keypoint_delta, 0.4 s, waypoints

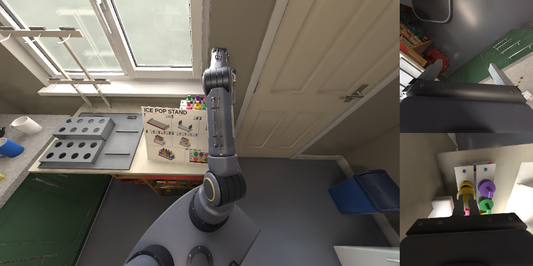R 97 515 706, 0 100 0, -1 0 -100, 11. L -591 367 -137, 0 100 0, -71 0 -70, 110. Base. Head -45 53. Camera 689, 0 80 61, 100 0 0

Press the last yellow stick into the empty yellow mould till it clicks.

R500532500500499490500500512 L501500500 B500500500 E501500
